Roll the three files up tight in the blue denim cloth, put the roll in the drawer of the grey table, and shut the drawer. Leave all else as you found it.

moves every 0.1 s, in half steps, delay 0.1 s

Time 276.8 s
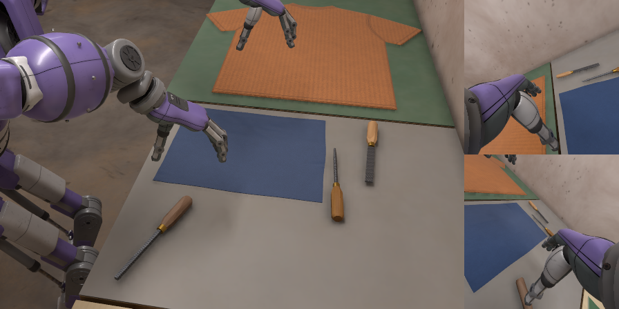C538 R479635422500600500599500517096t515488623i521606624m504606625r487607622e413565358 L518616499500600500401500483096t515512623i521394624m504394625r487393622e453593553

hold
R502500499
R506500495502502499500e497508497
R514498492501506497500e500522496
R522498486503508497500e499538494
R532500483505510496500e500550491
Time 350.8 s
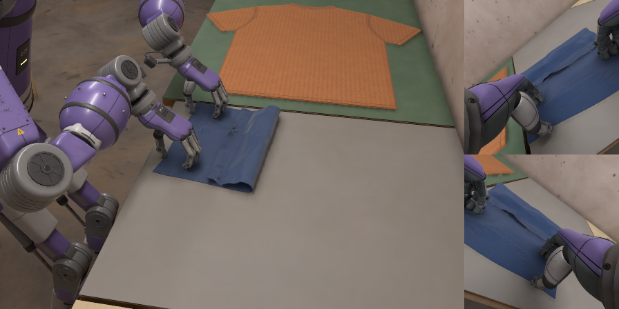C538 R469665457501600500596499472045t515516624i521577626m504575625r487573622e420625392 L482665502501600499404501528045t514485624i520425625m504425625r487427622e445606584

R492512501t500504500m500495500r500495500 L491512504t501495500i501505500m500505500r500505500
R490512502t500504500i500494499m500495500r500495500 L491514504t501495500i500505500m500505500r500505500
R490512502i500494499m500495500r500495500 L491514504i500505500m500505500r500505500
R490512502t500503500i500495500m500495500r500495500 L491514504t501496500i500506500m500505500r500505500
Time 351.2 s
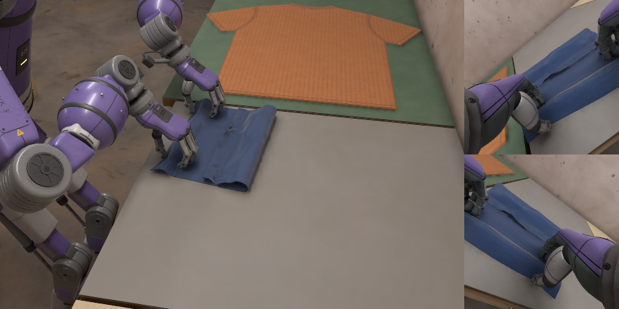C538 R467665458501600500596499472035t515521624i521572625m504571625r487566622e420625392 L481665503501600499404501528036t514481624i521429626m504430625r487433622e444606584

R492512501t500503500i500496500m500496500r500495500 L491514504t501496500i500506500m500505500r500505500
R490512502i500496500m500496500r500495500 L491514504t501496500i500506500m500505500r500505500
R490512502t500503501i500496500m500496500r500495500 L489514504t501496500i500506500m500505500r500505500
R490512502t500502501i500496500m500496500r500495500 L489514506t501496501i500506500m500505500r500505500
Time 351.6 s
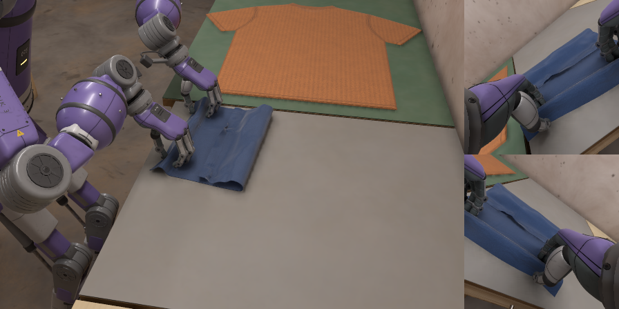C538 R466665458502600500596499472027t515526623i521568625m504566625r487560622e419626392 L480665503502600499404502528027t514477624i521434626m504435625r487440622e443606585

R490512502t500502500i500496500m500496500r500495500 L489514504t501496501i500501500m500505500r500505500
R492512499t500503500i500496500m500496500r500494500 L491514504t500495500m500505499r500505500
R492512499i500496500m500496500r500494500 L492514503t500495500m500505500r500505500
Rt500502501i500496500m500496500r500494500 Lt501495500m500505500r500506500
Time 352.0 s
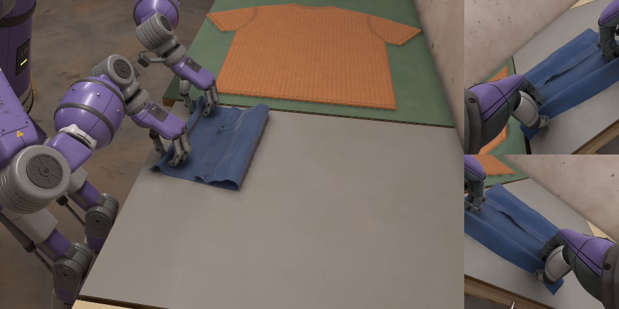C538 R465665458502600501596499472018t515530624i521564625m504562625r487553622e419626392 L478665503501600499404502528018t515471624i521435626m504441625r487446622e443606585

R498508500499500504500t500503500i500496500m500496500r500494500 L498510502t500495500m500505500r500506500
R508490497500500510500t500503500i500496500m500496500e516488499 L508494501503500508500t501494500m500505500
R519470492503500514500t500504500i500496500m500496500e526478495 L520472496504500513500t500493500m500505500
R535452490504500511500i500495500m500496500 L533452490504500511500t500494500m500506500
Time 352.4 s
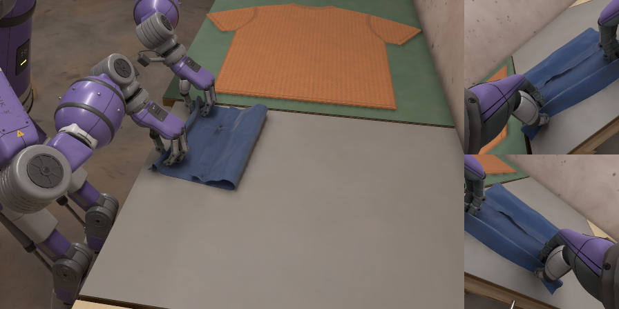C538 R466663458497600501596503472010t515533624i521559625m504557625r487547622e422624392 L479664504498600501404498528010t515466625i521436626m504446626r487452622e445604585

R539452489503500508500t500504500i500495500m500496500 L538450487503500508500t500494500m500506500e534474484
R537460489501500504500t500504500i500495500m500496500 L537460489t500494500e528478485
R531472490t500504500i500495500m500495500 L531472490500500502500t500493500m500504499
R515488495t500504500i500495500m500495500 L515488495t500492499
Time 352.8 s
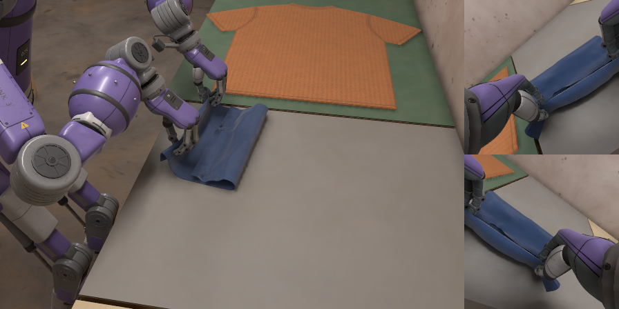C538 R473654456492600502596508472000t515538624i521554626m504552625r487547622e426620392 L486654501493600502404492527003t515461626i521436626m504450627r487453622e451600581

R506496499t500505500i500494499m500495500 Lt500490497i500505499m500505497r500498500
R500500500t500506500 Lt502478490i500513496m501509495r500499500
Rt500509497i499493497m500497498 Lt503467482i499519493m501513493
Rt502524491i498485494m501492496 Lt503465480i499518493m501515492
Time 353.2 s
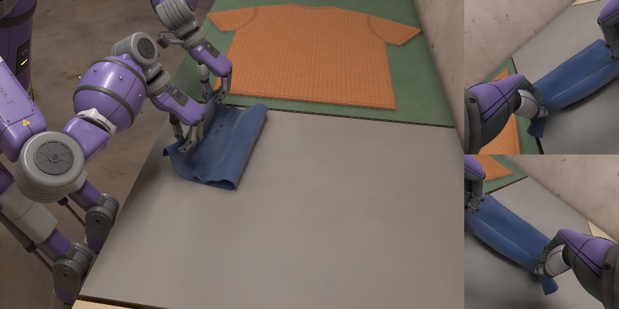C538 R474653455492600502596508472000t515537626i522551626m504549626r487547622e427619392 L487653501493600502404492527000t517456624i521441625m504450627r487452622e451600581

Rt504536482i497478490m501489494
Rt505540479i496475488m501488493 Lt502466480
R500502500
Li498518492
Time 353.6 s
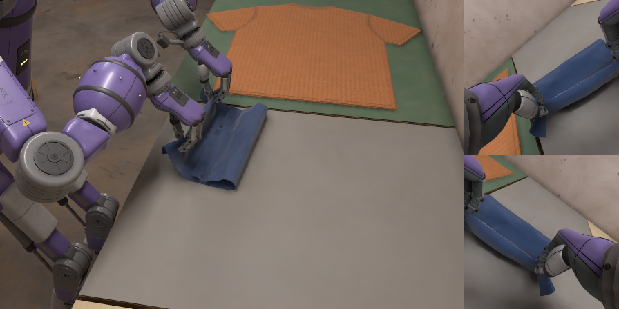C538 R474653455493600502596508472000t516538625i522550626m505546625r487547622e427619392 L487653501493600502404492527000t518455624i522440625m505451627r487452622e451600581

R500502500m501490494
hold
Ri496476488
Rt504540479
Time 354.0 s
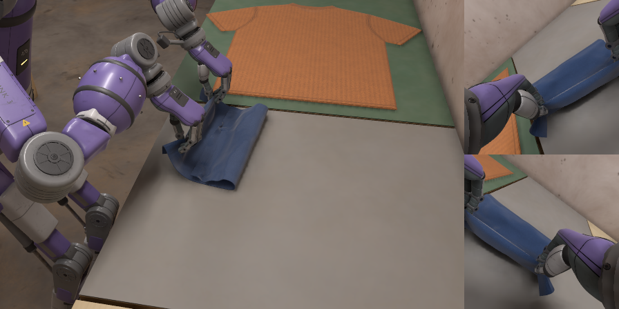C538 R474653455492600502596508472000t516538625i522550626m503545624r487547622e427619392 L487653501493600502404492527000t518455624i519440625m505451627r487452622e451600581

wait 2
R529492491 L531492492
R560484483 L562484483
R583482477 L583480477
R591484473e529470503 L591482475
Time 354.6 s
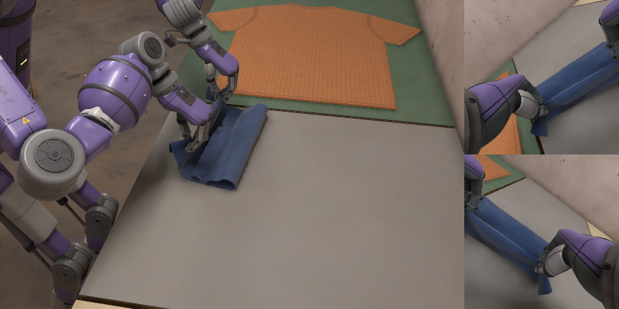C538 R482651453492600502596508472000t516538625i522550626m503545624r487547622e430616392 L496651499492600502404492527000t518455624i519440625m505451627r487452622e456600576

R585488474500500502500 L587488476500500500500
R579496475 L579498477e533494457
R575504478 L573504479500500502500e531494456
R575508478502500500500 L573508479e528498452
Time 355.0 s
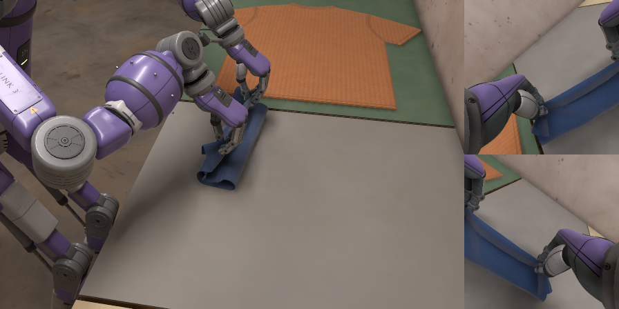C538 R500650448491600502596509472000t516538625i522551626m503545624r487547622e436612395 L514650493491600502404491528000t518455624i519440625m505451627r487452622e463598567

R567514480503500504500 L568514482501500504500e524500451
R558522483501500506500 L558520483503500506500
R550528485501500508500 L550526487503500508500
R545534488504500511500 L545534488504500509500
